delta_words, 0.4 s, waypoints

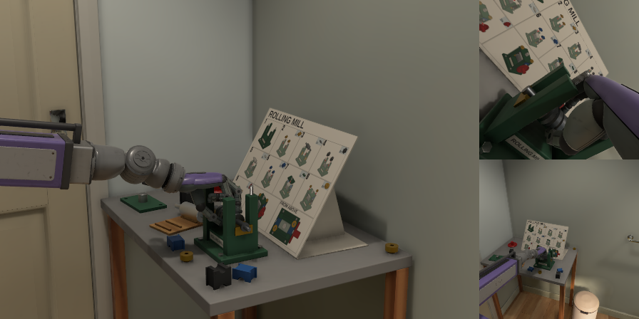R -31 470 1361, 51 86 -5, 79 -44 42, 32, tips 15 26 123, 23 74 123, 7 73 124, -8 29 64, -17 31 56. Base. Camera 555, 0 25 97, 100 1 0

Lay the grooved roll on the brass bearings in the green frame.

R down 2 tipaway 0 open 4t500497500i500501500m500501499r500499500l500500501
